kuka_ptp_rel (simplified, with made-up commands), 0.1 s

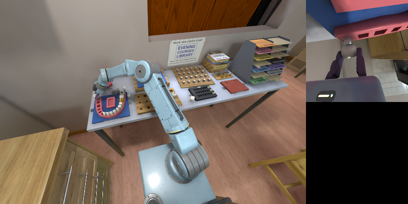R joints -11 58 38 72 -5 48 -87, 592 439 986, -9 63 -77, -99 -15 0, 33. Torso joints 552. Base. Head -14 51. Camera 14 166 1534, 61 -16 -78, -25 -97 0

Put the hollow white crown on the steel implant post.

PTP_REL {A1 0.22, A2 0.43, A3 0.24, A4 -0.39, A5 -0.20, A6 0.90, A7 -0.73}
GRIP(27.0)
